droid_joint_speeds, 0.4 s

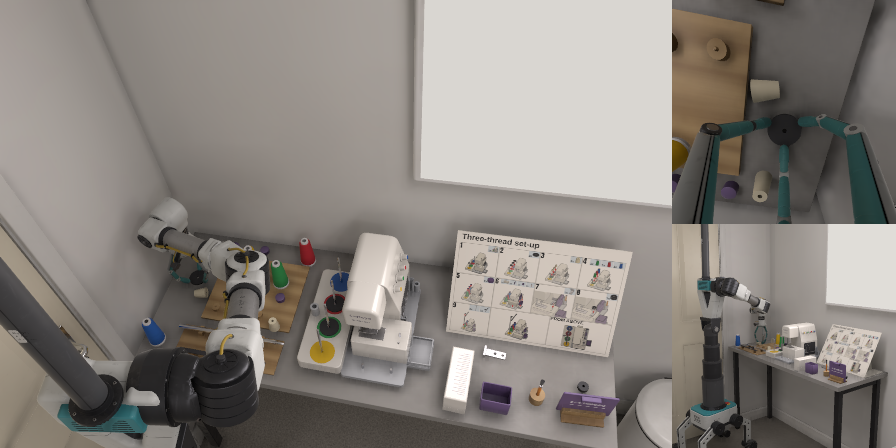R joints 66 -2 -87 60 66 -81 3, 623 111 772, 1 0 -100, 51 86 1, 47, tips 0 -29 200, 27 16 200, -26 15 199. Torso joints 403. Base. Camera -418 -512 2281, 63 11 -77, 6 -99 -9

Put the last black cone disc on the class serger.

[0.00, 0.00, 0.00, 0.00, 0.00, 0.00, 0.00, 0.86, 0.000, 0.037, -0.010, -0.045, -0.024, -0.012, 0.044, -0.024, -0.011, 0.000, 0.000, 0.000, 0.000]
